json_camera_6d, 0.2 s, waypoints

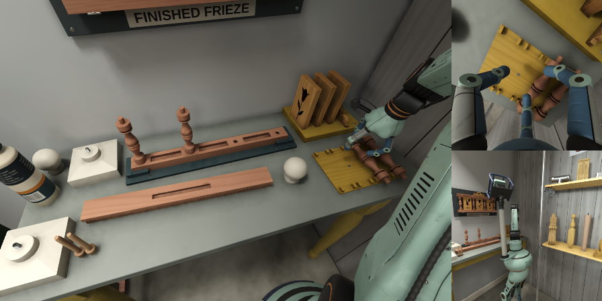R 423 -19 679, -12 54 84, 94 -21 26, 65, tips 0 -40 146, 35 20 146, -35 20 146. Base. Head -17 49. Camera 560, 0 -66 -75
{"arm": {"position": [0.423, -0.019, 0.679], "rotation": [-0.314, -0.819, 0.480, 0.942, -0.206, 0.264], "gripper": 0.065, "thumb": [0.000, -0.040, 0.146], "index": [0.035, 0.020, 0.146], "middle": [-0.035, 0.020, 0.146]}, "base": [0.000, 0.000, 0.000], "head": [-0.290, 0.853]}

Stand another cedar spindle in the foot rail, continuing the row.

{"arm": {"position": [0.467, -0.011, 0.691], "rotation": [-0.281, -0.757, 0.589, 0.959, -0.199, 0.202], "gripper": 0.065, "thumb": [0.000, -0.040, 0.146], "index": [0.035, 0.020, 0.146], "middle": [-0.034, 0.020, 0.146]}, "base": [0.000, 0.000, 0.000], "head": [-0.290, 0.853]}
